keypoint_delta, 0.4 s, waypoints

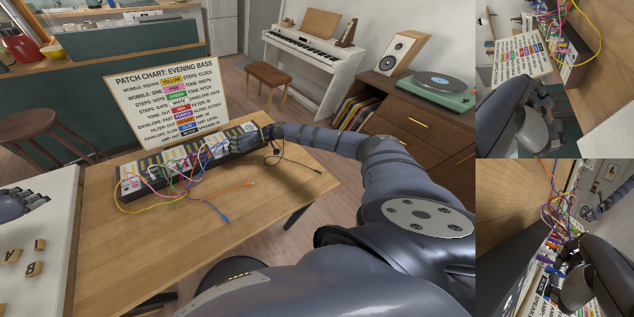R -33 511 496, -76 39 53, -57 0 -82, 0, tips 19 36 106, 19 56 107, 7 45 63, -10 43 56, -22 42 51. L -578 431 180, -38 71 60, -84 1 -54, 11, tips 17 -28 106, 17 -65 108, 6 -44 74, -10 -40 66, -22 -40 60. Base. Camera 606, 0 78 63, 100 0 0

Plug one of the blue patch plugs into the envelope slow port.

R490504505500498502500498502t501509496i501490495m500500499r500500500l500500500 L500500499496500498504500503t500501500i499500500m500500499r500500500l500500500 B500500500
